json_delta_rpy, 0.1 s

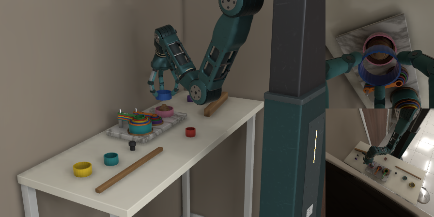R 479 -107 118, 0 1 -100, -76 65 0, 60, tips 0 -38 152, 33 19 152, -33 19 152. Base. Camera -588 1151 590, 62 -72 -31, -77 -64 -3

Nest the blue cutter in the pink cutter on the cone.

{"arm": {"position": {"x": 0.5, "y": -0.2, "z": -0.3}, "grip": 0.30}}
